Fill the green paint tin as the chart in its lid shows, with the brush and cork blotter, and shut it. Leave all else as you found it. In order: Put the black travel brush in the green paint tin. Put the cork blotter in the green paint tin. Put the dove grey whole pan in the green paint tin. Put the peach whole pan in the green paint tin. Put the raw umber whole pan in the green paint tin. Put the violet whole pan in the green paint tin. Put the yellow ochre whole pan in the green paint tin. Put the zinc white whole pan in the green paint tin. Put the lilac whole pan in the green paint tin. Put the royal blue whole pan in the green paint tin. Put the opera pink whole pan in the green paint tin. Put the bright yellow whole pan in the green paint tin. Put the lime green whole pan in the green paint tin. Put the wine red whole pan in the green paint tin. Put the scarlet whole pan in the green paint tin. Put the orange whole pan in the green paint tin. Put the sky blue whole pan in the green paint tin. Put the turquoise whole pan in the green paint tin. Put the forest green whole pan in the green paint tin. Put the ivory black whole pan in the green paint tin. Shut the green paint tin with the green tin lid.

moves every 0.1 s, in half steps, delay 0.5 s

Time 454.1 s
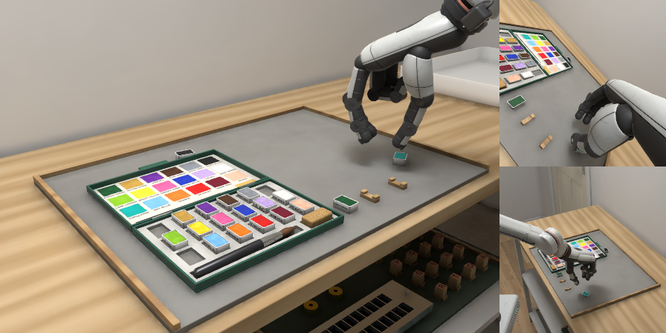C524 R555567429499600505420496560030t521541677i534592678m509592678r486557594l470555584e603470315

R500498500500500498500
hold
hold
R502518498
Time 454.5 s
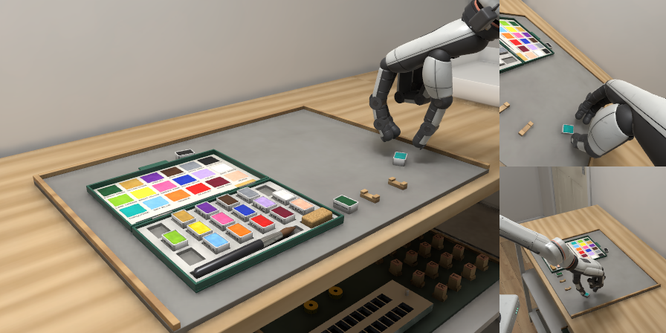C524 R565571438497600501429497570030t521541677i534592678m509592678r486557594l470555584e602469322

R502534498502498500500t500502500i500498500m500498500
R502532498t500504499i500499500m500499500r500500499l500501499
R502518500t500503500i500498500m500498500r499500500l500501500
R500508500t500505500i500495500m500494500r500500501
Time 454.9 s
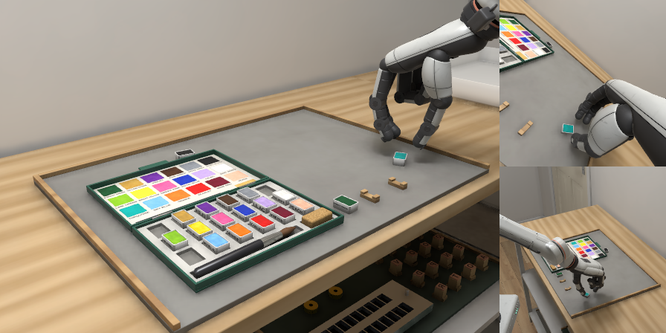C524 R565571438498600501429498570030t521541677i534592678m509592678r486557594l470555584e602469322

Rm500495500r500500501
Rt500505500i500495500m500495500
Rt500505500i500495500m500495500
Rt500502500i500498500m500499500
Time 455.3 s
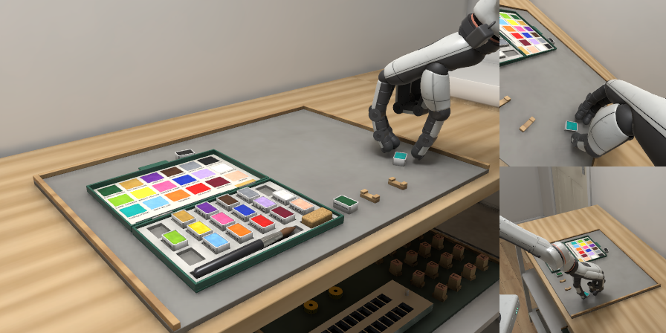C524 R565576438499600502428498569027t521542677i534591678m509591678r486557594l470555584e602469324

Rt500503498m500499499r500500498l501500499
Rt500504498i499499499r500500496l501500496
Rt500506498i499497499m500498499r500500496
R502494498i499496499r500500496l500500496
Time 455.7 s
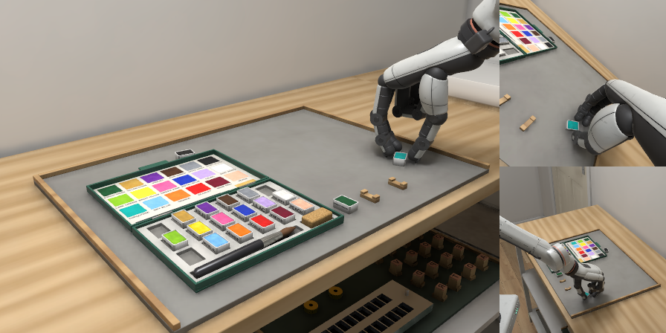C524 R565577438499600502428497569019t522546677i534587678m509586678r486557594l470556584e602469325

R502488500t501504500r500500496l500501497
R500480500r500500496l500501497
R498474496r500501496l500501497
R480470482502494498500
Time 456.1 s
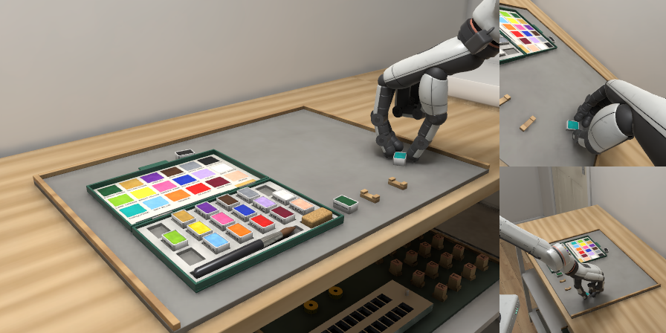C524 R565577438499600502428497569014t521549676i534586678m509584677r486557592l470556583e602469325

R461470463504486498500
R437474443506476497500i499495499r499502498
R421478429508470497500
R413484421508468497500
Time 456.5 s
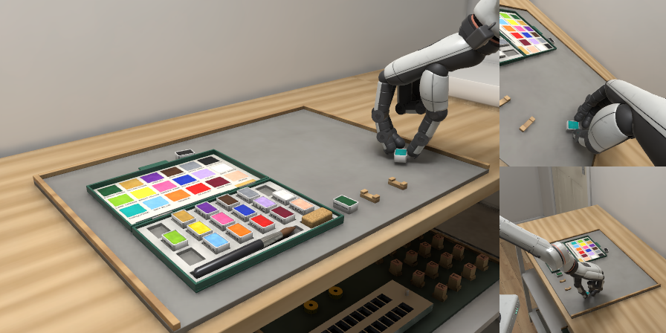C524 R565575438499600502428497569013t521550676i534585678m509582677r486557587l470557578e602469323

R411486419508468499500
R413490419508466499500
R415494421508466501500
R413496419508466501500
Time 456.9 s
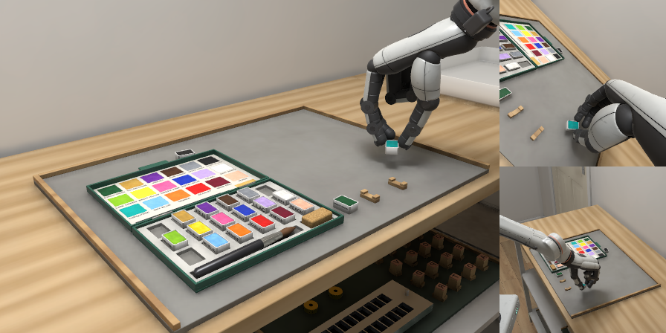C524 R557569431500600505421497562012t521550677i534585678m509582677r486558585l469557577e603470316

R413496419508468503500
R413498419508468503500
R413498419508466505500
R415500421507466505500
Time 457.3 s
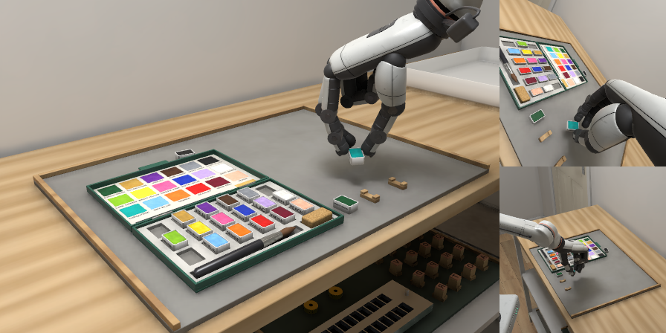C524 R538566415501599513409496541013t521550677i533585679m509582677r485559584l469557576e609471308

R415502419507466505500
R415504421507466505500
R417506423507468507500
R421508429505470508500
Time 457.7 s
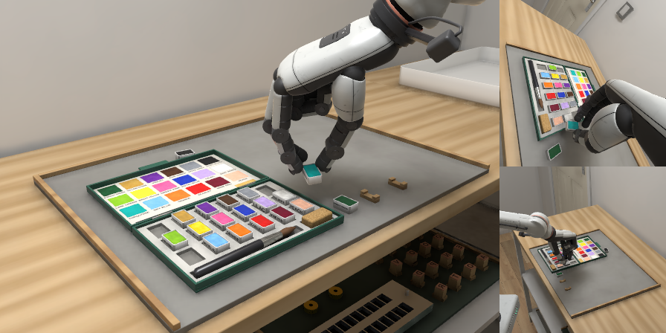C524 R518566398498598520402494517013t521550677i533585679m509582677r485559584l469557576e615472308

R430510434505472508500
R450512452503478506500
R469512471501486506500
R487508487
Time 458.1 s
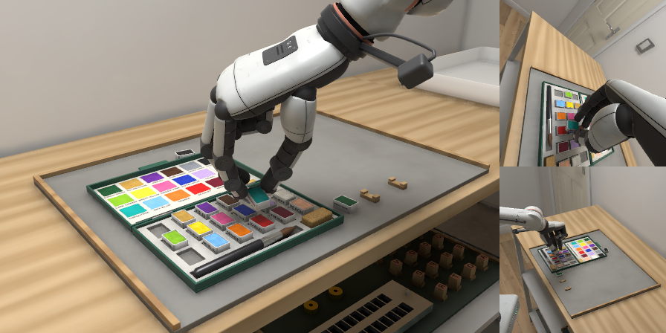C524 R499566381491596526401493492013t521550677i533585679m509582677r485559584l469557576e615471314

R498504496
hold
hold
R502510498503504508500
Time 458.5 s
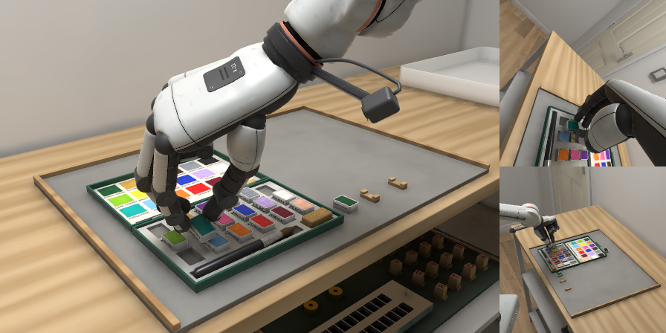C524 R483568368483595528404491472013t521550677i533585679m509582677r485559584l469557576e610470320

R506522497503508514500
R508520497503506510500
R504508498
R502502496
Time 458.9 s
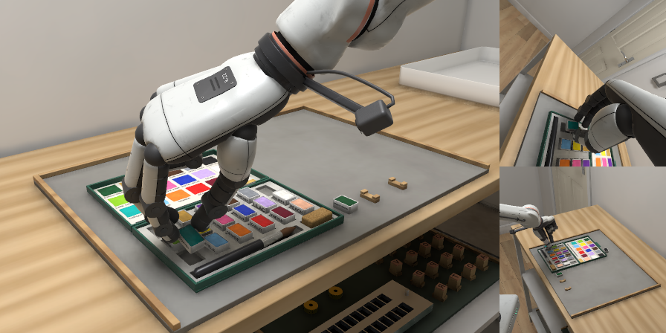C524 R481570366481594527405489470013t521550677i533585679m509582677r485559584l469557576e608470321

R504500496t502503499i500496498
R504500498t501501500i500499500
R502500500t500499500i500501500m500501500
Rt500499500i500502500m500502500
